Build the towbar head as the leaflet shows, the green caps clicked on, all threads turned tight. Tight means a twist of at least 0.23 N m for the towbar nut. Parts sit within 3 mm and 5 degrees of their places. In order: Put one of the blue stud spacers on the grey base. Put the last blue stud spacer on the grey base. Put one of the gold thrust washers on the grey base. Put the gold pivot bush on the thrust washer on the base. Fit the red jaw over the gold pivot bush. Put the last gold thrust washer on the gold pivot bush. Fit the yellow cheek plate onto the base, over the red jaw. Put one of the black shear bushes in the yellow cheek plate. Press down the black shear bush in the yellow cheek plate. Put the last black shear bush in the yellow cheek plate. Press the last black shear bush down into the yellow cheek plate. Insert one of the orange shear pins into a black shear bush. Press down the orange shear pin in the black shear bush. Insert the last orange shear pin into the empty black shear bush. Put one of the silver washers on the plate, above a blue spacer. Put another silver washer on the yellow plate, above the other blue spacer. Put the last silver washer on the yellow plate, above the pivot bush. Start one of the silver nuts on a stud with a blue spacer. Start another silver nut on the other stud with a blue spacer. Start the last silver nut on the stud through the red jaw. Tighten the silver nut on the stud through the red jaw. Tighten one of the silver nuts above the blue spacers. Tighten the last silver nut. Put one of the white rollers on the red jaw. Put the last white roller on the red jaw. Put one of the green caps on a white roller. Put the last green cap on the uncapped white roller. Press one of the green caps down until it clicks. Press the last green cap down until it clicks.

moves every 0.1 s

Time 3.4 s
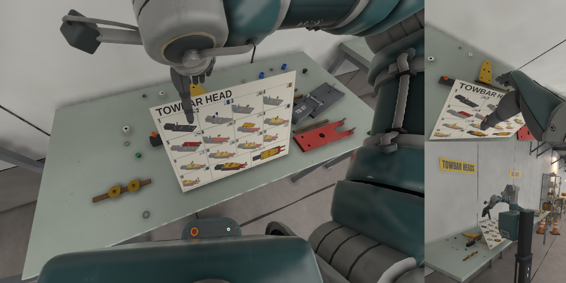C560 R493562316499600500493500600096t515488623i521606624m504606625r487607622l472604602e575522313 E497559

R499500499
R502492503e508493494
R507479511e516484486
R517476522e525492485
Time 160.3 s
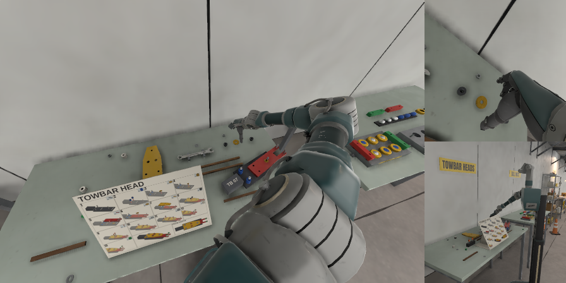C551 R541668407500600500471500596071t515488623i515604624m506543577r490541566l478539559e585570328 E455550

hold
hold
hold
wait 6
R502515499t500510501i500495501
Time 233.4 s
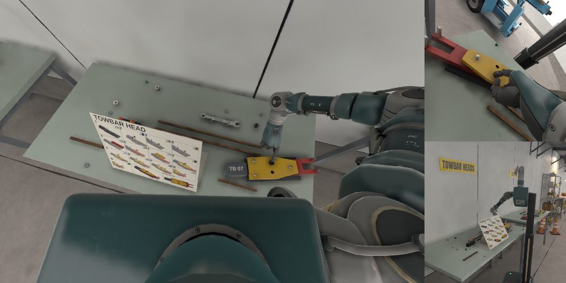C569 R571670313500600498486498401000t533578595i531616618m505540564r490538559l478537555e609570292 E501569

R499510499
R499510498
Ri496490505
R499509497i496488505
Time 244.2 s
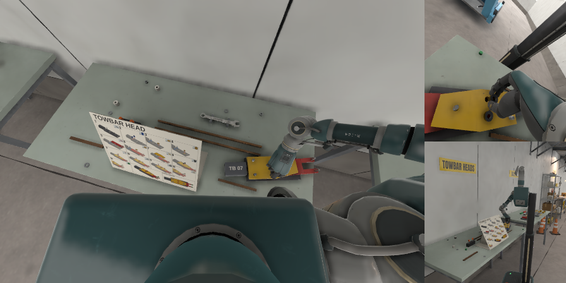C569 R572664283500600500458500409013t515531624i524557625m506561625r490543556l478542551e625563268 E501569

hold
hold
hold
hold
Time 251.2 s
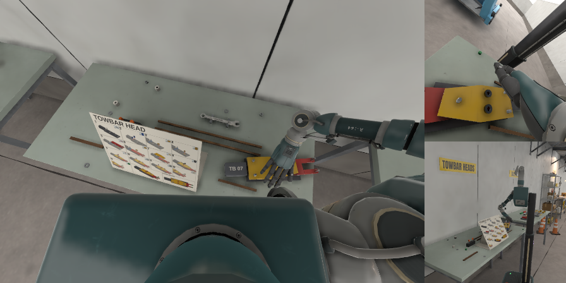C569 R573660288497600498458497410026t558602575i527641600m505647608r483639603l458615592e625562268 E501569

Rt497492510i502490509m500451518r501478513l502498502
Rt489485516i502479517m501404498r505424512l508459513
Rt480479517i502479515m501405458r507400474l517423493
Rt481483513i501480512m500443442r506427445l517430464
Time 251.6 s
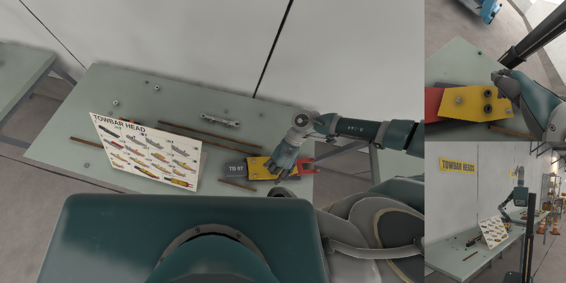C569 R573660288497600498458497410000t543585593i529620617m505545593r489548600l465554597e625562268 E501569

Rt485492505i500489506r503472445l516464451
Rt494496501i500493503l507494472
Rm500500493l500500489
R499499501t500498499l500501496
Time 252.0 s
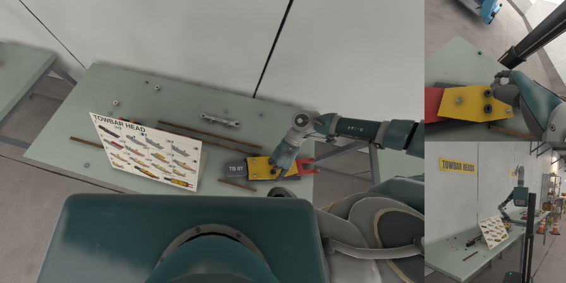C569 R573660288497600498458497410000t533580595i529610621m506540566r490538559l478537557e625562268 E501569

R502499512500500499500r500500499l500501498
R504501524501500498500l500500499
R503506526l500500499
R502511519501499498500
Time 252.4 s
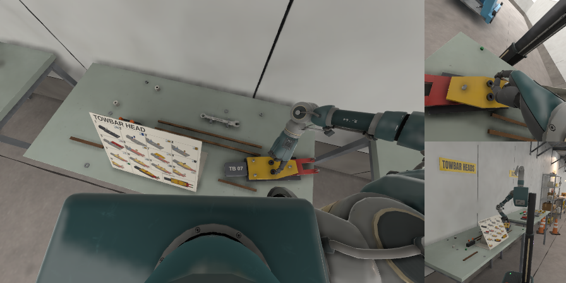C569 R575662297499600499458499409000t533578595i529610621m505540564r490537559l478538555e623563273 E501569

R501509509
hold
R499500499
hold
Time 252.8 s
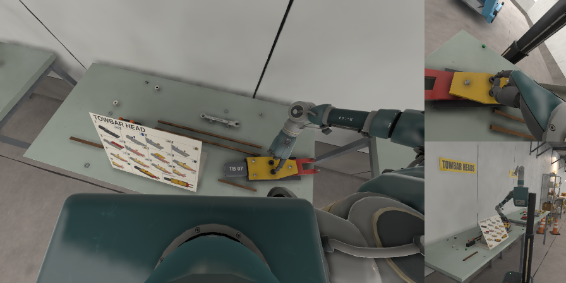C569 R575664298500600500458500409000t533578595i529610621m505540564r490537559l478538554e621564275 E501569

R499500499
Re500498501
hold
hold
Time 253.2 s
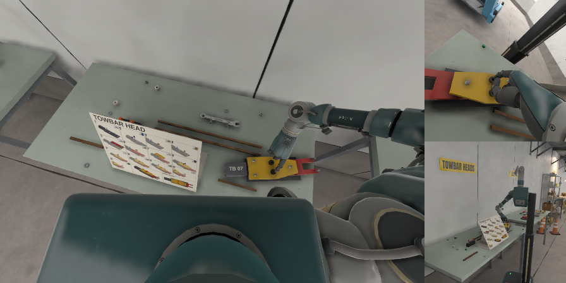C569 R575664298500600500458500409000t533578595i529610621m505540564r490537559l478538554e621564275 E501569

R498505500
R498510501
R499509501
R499506500
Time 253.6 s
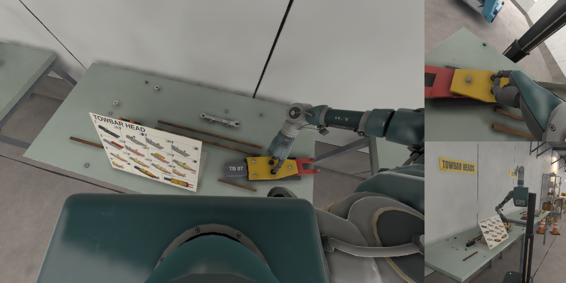C569 R575667299500600499458500409000t533578595i529610621m505540564r490537559l478538554e620565277 E501569

R499505499
R499506499
R499507501
R499509502i499498501
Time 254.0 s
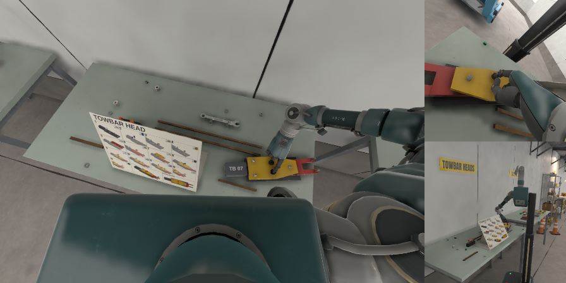C569 R575669300500600498458498409000t533578595i531613620m505540564r490537559l478538554e619566278 E501569

R500511502
R500512501i497495502
R500511502
R500512501
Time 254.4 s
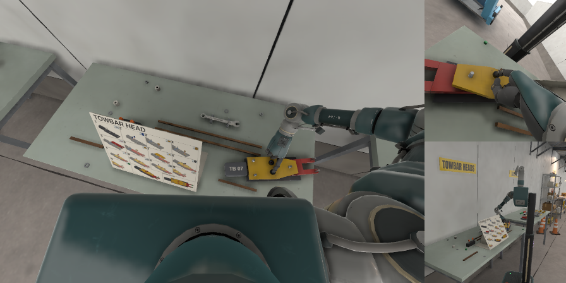C569 R576671301499600496459496409000t533578595i531619617m505540564r490537559l478538554e618568281 E501569

R499511500i497489505
R499509498505501499500i496486506
Ri495484507
Ri495483507
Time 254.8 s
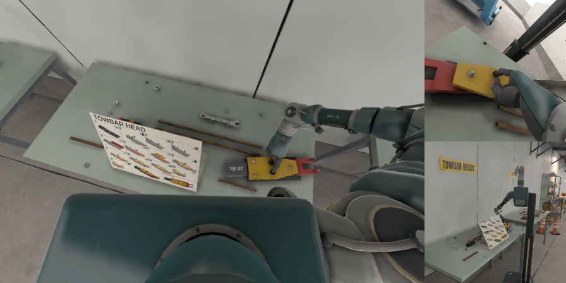C569 R575671301499600495458495409000t533578595i531619617m505540564r490537559l478538554e617569281 E501569

R499508498i494482507
R499504497i494481508
R499500495i494480508
R499497495i494480507
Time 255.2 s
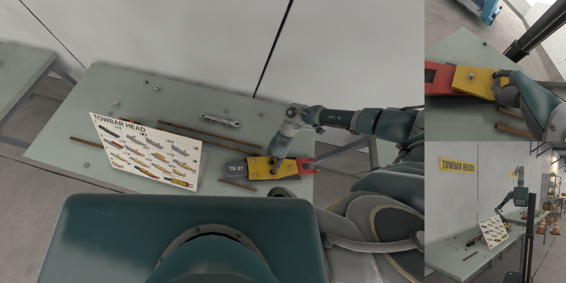C569 R575670300499600496459496409000t533578595i529613620m505540564r490537559l478538554e618568280 E501569

R499495496
R499493498i496484504
R499491500
R499491500i499490502
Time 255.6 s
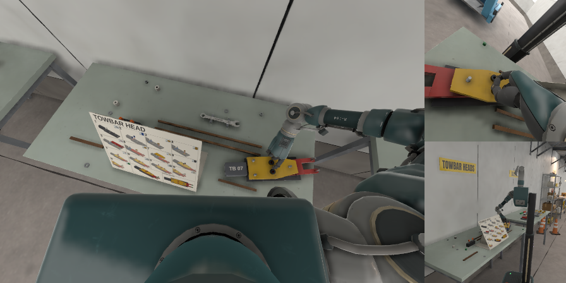C569 R575667299500600499458499409000t533578595i525596625m505540564r490537559l478538554e620566277 E501569

R499492499i502505499
R499494498i503510498
Ri503511497
Ri502509497
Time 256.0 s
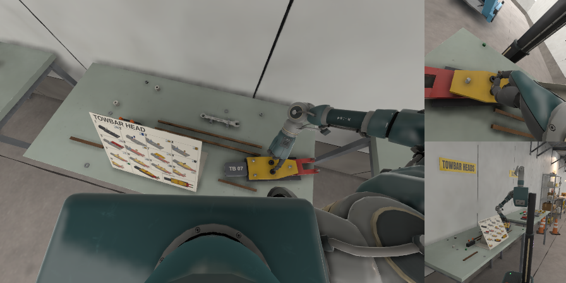C569 R575665299500600500458500409000t533578595i528606623m505540564r490537559l478538554e621565276 E501569

hold
R500498500i501503499
R505490502500499500500
R513482505500498500500
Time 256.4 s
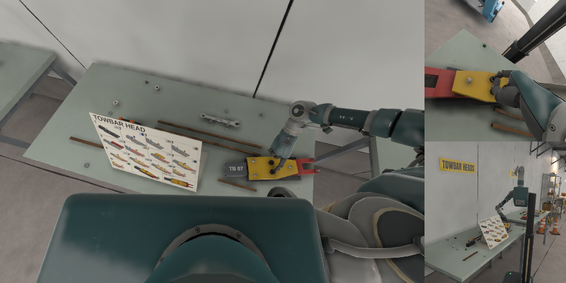C569 R577663300500600500459500409000t533578595i529610621m505540564r490537559l478538554e621564275 E501569

R527487511500496500500e503490497
R540498517500495500500
R546506520500494500500
R547508519500494500500
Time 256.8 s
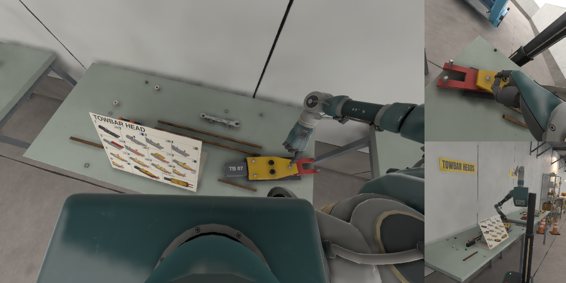C569 R594662307499600500465500406000t533578595i529610621m505540564r490537559l478538554e622562275 E501569

R546508519500494499500
R546508519500494499500
R544509519500494499500
R542511517500495499500
